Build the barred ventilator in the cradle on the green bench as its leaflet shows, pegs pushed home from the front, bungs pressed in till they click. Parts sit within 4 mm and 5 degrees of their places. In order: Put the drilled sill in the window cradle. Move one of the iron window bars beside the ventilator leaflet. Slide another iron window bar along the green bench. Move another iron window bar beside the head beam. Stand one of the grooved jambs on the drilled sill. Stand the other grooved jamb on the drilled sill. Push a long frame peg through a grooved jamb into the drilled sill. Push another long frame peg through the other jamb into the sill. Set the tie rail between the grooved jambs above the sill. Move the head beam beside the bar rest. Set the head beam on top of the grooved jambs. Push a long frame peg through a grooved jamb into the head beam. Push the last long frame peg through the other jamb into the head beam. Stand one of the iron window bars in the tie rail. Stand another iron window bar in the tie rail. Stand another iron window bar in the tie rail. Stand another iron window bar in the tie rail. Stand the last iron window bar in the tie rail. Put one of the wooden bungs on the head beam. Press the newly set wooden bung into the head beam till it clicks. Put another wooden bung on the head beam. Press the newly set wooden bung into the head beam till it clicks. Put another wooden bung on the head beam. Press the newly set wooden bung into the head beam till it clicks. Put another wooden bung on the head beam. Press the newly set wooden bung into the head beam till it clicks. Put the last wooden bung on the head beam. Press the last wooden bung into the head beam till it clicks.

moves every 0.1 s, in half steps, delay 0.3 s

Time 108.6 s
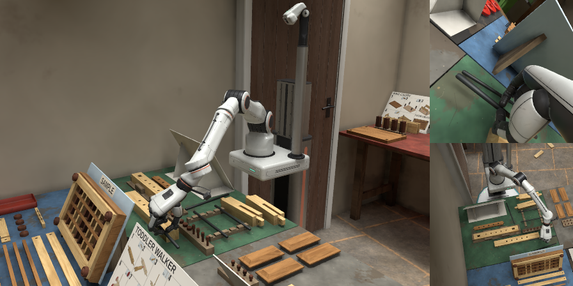C516 R450688594489598517413499451000t524552655i526578657m509564588r486561579l469559572e523576688

hold
hold
R500496504
hold
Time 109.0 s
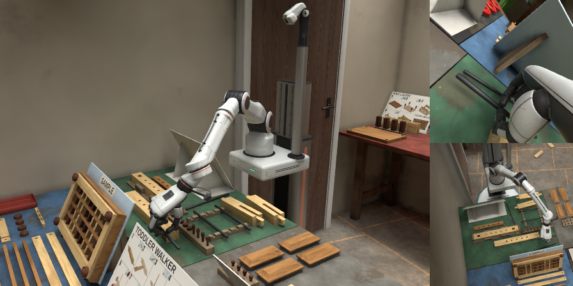C516 R450689594489598517413499451000t524552655i526578657m509564588r486561579l469559572e523577687

R500496504
hold
hold
R500530502504500502500
R498562500507500505500
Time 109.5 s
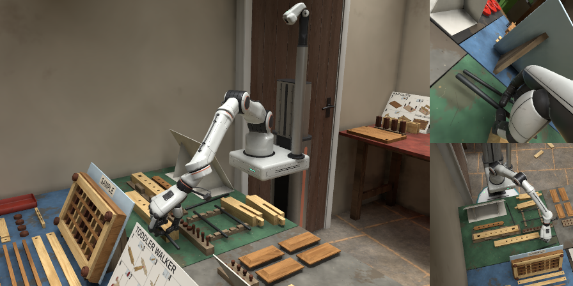C516 R450689594489598517413499451000t524552655i526578657m509564588r486561579l469559572e523577687

R500564502505500505500
R500534500
R500514502
R500512502
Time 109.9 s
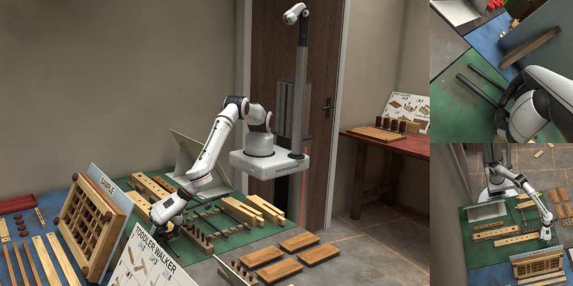C516 R449698595488597521413499451000t524552655i526578657m509564588r486561579l469559572e522582685

R500510502
R502504502
hold
hold
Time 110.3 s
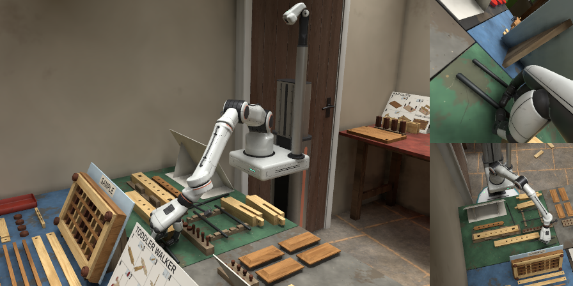C516 R449703595487597520413499451000t524552655i526578657m509564588r486561579l469559572e522586683

R500496502
hold
R500498502t501506498i501493496
Rt500502499i500498499
R502498502t500499500i500501500
Rt500499500i500502500
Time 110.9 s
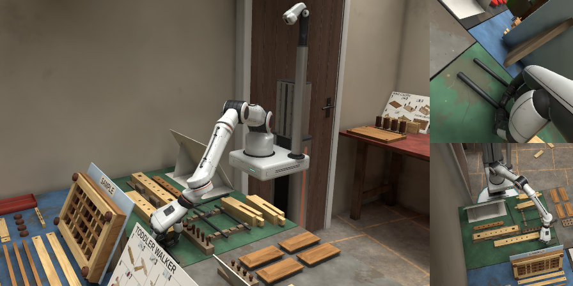C516 R449703594487597520413498451000t524552655i526578657m509564588r486561579l469559572e522587683

Rt500498500i500502500
R500500504t500497500i499503500
R500496504t500495500i499506500m500499503r500499502l500499502
R500476504t500498500i499506500m500499508
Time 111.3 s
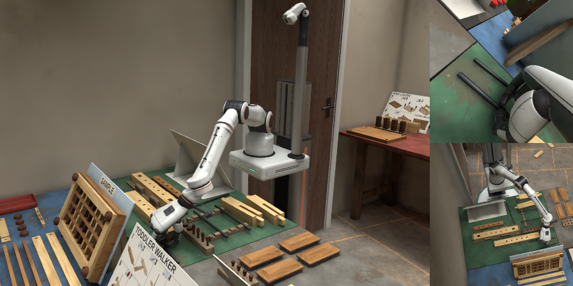C516 R449703594487597520413498451000t524551655i526580657m509564588r486561579l469559572e522587683

R502454500m500497510r500497508l500499506
R504442497i500501500m500499510r500498505l502496506
R509448495m500500503r500496506l501498507
R502454500m500500503r500497505l501499506
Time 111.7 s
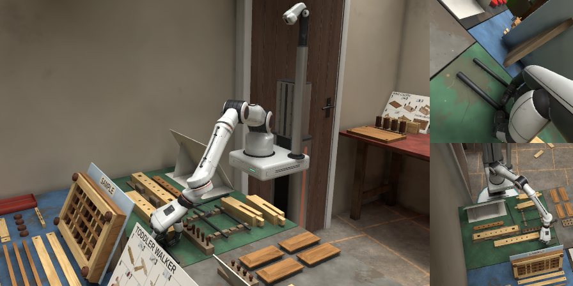C516 R449700595487597520413498451006t524547655i525586657m509562595r486560581l468558574e522584684

R495464507m499500503
R493478509r500500503
Rm500501503r500501502l500500501
hold
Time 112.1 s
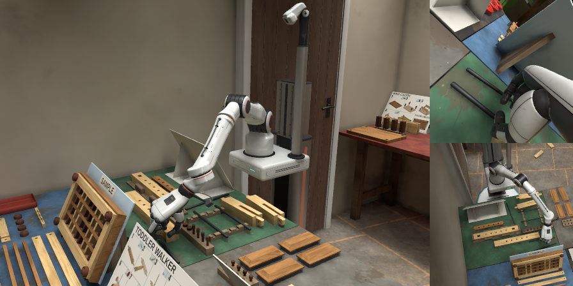C516 R450691593486597520413498451006t524547655i525587657m509561601r486556589l469556582e523580685

Ri500499500r500501502
R502496502
Rt500496505i499505506m499500506r500501501
Rt500479517i497526519m498506531
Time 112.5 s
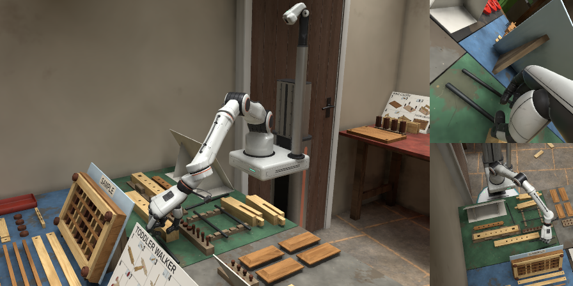C516 R449688594487597520413498451006t524547655i525587657m509562605r486556593l469555584e523579686

Rt500456522i504546521m497537561
Rt499451514i507545511m499572561
Rt498463502i505529500m500574534
Rt498483497i506514497m503541507
Rt499493498m502519499
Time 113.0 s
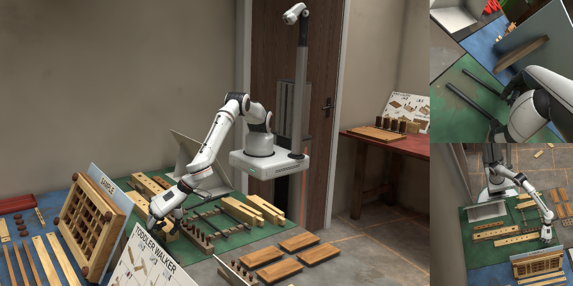C516 R449688594487597520413498451051t524523674i524618678m507571644r486557594l469555584e523579686

Rt499497499
hold
Rm500502500
R502492504t500507501i500497501m500496500
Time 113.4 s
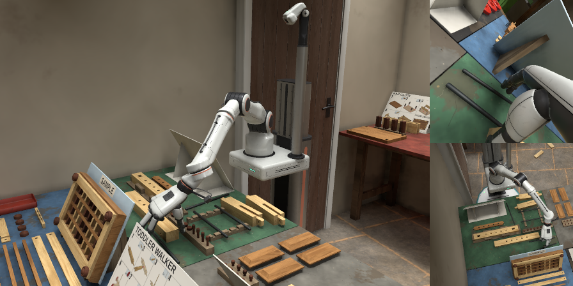C516 R449688594487597520413498451137t522486676i533648677m509644678r486557594l469555584e523579686

R507466509502500502500t500513501i500492501m500490500
R516436516t500515501i500488501m500487500
R537428531504498502500t500512500i500489499m500487500
R557438545505496505500t500512500i500490499m500488500
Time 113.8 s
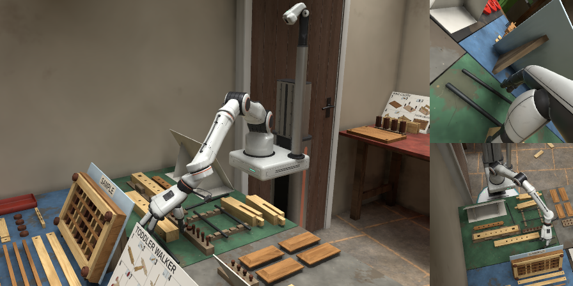C516 R449687595486597520413498451136t522490676i534646678m509646678r486557594l469555584e523578686

R576462554t500513500i500489500m500488500
R586482557504498500500t500514500i500486500m500488500
R588496557506498499500t500511500i500487500m500488500
R591502560506498499500t500508500i500488500m500488500
